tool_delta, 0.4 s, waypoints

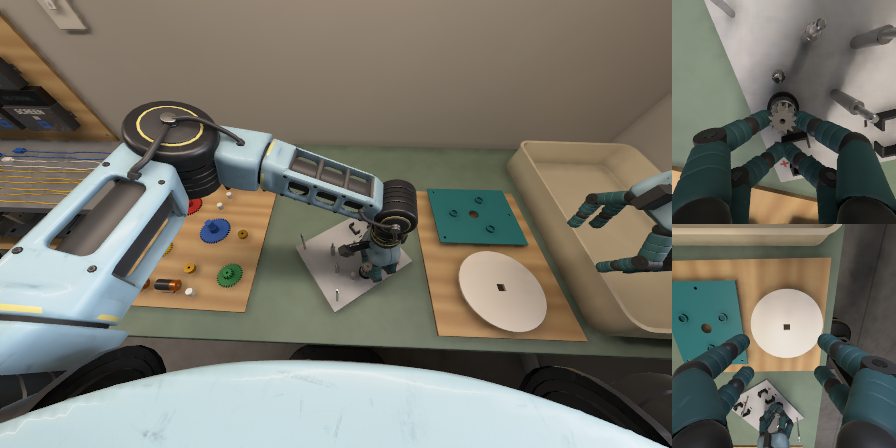R 423 313 171, 0 100 0, -4 0 -100, 64, tips 19 -40 131, 19 40 131, -19 40 131, -19 -40 131. L 92 503 216, -1 100 0, -27 0 96, 17, tips 18 15 129, 19 -18 130, -19 -4 130, -19 4 130. Base. Camera 1352, 0 84 55, 100 0 0

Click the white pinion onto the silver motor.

R500499500500500500501t500500499i500500500m500500500r500500500 L500500510500500500485t500465476i500550456m500546449r500454449 B500500500
